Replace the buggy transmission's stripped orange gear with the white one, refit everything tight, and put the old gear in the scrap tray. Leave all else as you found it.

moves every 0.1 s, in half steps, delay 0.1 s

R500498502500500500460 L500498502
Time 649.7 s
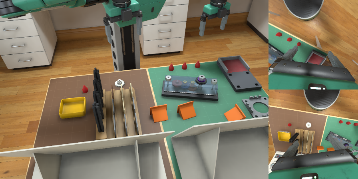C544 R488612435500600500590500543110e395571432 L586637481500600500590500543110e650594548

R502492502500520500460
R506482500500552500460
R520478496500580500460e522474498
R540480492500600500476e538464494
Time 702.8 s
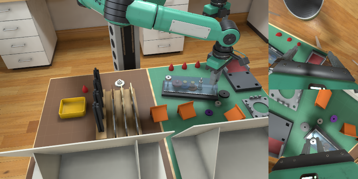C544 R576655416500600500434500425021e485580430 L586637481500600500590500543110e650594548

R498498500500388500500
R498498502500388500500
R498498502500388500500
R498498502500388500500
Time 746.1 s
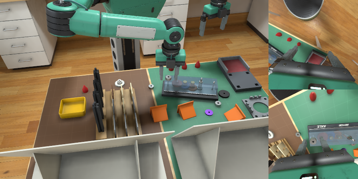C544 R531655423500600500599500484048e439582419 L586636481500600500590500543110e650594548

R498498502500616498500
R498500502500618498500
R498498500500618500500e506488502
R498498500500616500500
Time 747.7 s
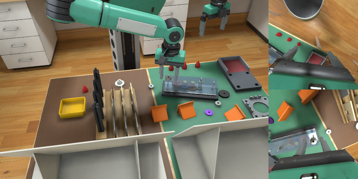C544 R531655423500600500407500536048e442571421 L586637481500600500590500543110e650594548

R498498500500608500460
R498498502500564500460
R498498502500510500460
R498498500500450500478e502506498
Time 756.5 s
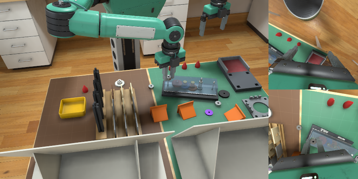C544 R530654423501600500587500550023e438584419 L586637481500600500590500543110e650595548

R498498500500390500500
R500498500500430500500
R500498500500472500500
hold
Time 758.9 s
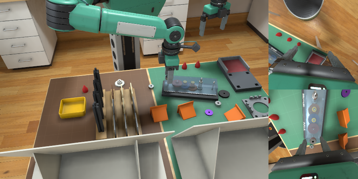C544 R531654423500600500495500400048e440578419 L586637481500600500590500543110e650594548

R498498500500608498500e504488502
R498498502498608500500
R500498502500608500500
R500498502500608500500e510486504
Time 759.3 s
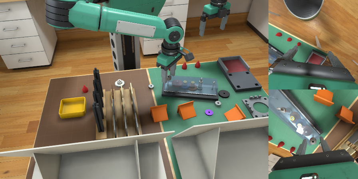C544 R530654423500600500427500432048e440575420 L586636481500600500590500543110e650594548

R498498500500608500500
R498498502500608500500
R498498502500600500460
R498498500500560500460
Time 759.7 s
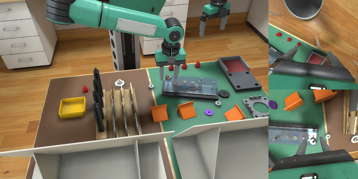C544 R531654423500600500400500502048e441572421 L586637481500600500590500543110e650594548

R498498500500508500460
R498498502500452500474
R498498500500410500500e500514496
R498498500500390500500
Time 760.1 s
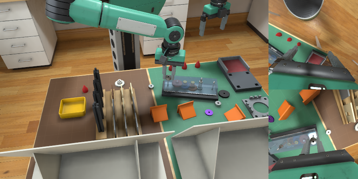C544 R531654423500600500401500515023e441572421 L586637481500600500590500543110e650594548

R498498502500388500500
R498498502500388500500e502512498
R498498502500390500500
R498498502500390500500
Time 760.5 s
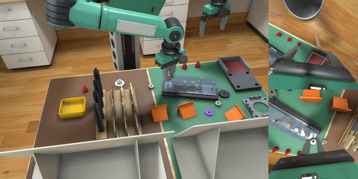C544 R531654423500600500420500440023e440575420 L586637481500600500590500543110e650594548

R498498500500388500500
R498498500500388500500
R498498500500388500500e500512498
R498498500500388500500
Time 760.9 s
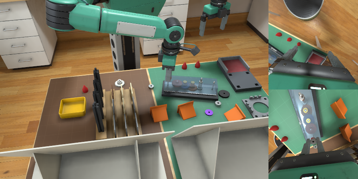C544 R531654423500600500487500401023e440578419 L586637481500600500590500543110e650594548

R498498500500390500500
R498498500500390500500
R498498500500388500500e502510498
R498498500500388500500
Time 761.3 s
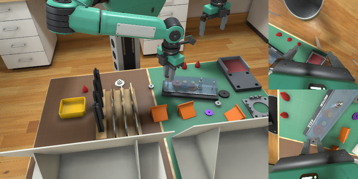C544 R531654423500600500562500422023e439580419 L586637481500600500590500543110e650594548

R498498500500388500500
R498498500500388500500e500512498
R498498500500388500500
R498498500500388500500
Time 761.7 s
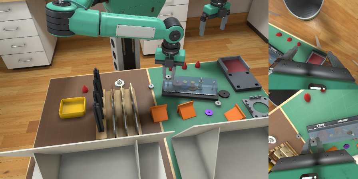C544 R531654423500600500600500490023e439582419 L586636481500600500590500543110e650594548

R498496500500388500500e506504500
R498494500500388500500
R500494500500396500500
R498496502500434500500
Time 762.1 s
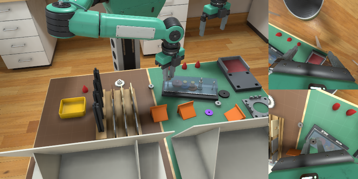C544 R530654423500600500576500565023e438583419 L586637481500600500590500543110e650594548

R498498502498474500500
hold
R500498502500500500500
hold
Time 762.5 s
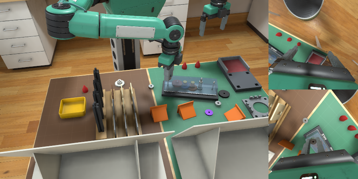C544 R530654423500600499553500585023e438584418 L586637481500600500590500543110e650594548

hold
R498494502
R496490502500504500500
R494482498500530500500
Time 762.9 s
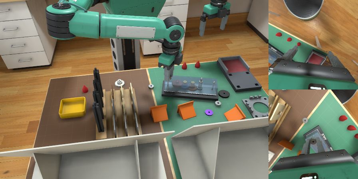C544 R531653423500600500553500585023e438584418 L586637481500600500590500543110e650594548

R488476496500558500500
R476476490500582500500e480480504
R462484486500594500500
R456496482500600500500
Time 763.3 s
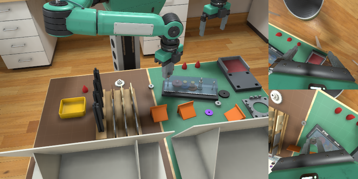C544 R528650422500600500580500560023e436581419 L586637481500600500590500543110e650594548

R456508482500602500500
R460518484500602500500e468504502
R462524486500604500500e470504502
R464528486498602500500e474506502
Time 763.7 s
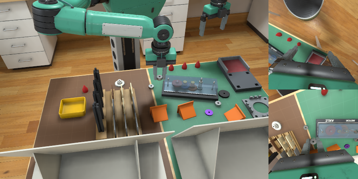C544 R520651418500600500600500491023e428581420 L586636481500600500590500543110e650594548

R464532486498602500500e474512502
R470534490500602500500e480512502
R476538492500604500500e488514500
R482542494500602500500e492514500
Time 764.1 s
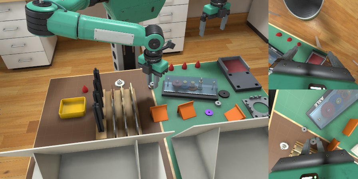C544 R513657415500600500568500426023e422582420 L586637481500600500590500543110e650594548

R486542496498600500500
R488536496498590500500
R492528498500576498500
R496524500500546498500
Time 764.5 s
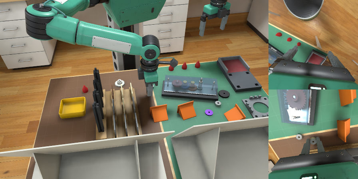C544 R510666414500600500504500400023e421585420 L586637481500600500590500543110e650595548

R498518502
R500510502
R498504502
R498502502500500500500
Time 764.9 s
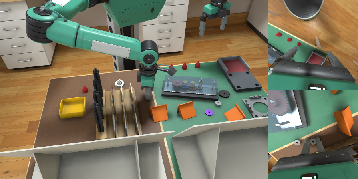C544 R510670414501600500484500401023e420587420 L586637481500600500590500543110e650595548

R498500502
hold
hold
R498500502500500500515
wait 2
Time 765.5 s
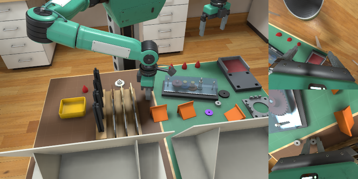C544 R510671414500600500484500401026e420588420 L586637481500600500590500543110e650595548

hold
R500496502
R500490500
R500484500
R498478502
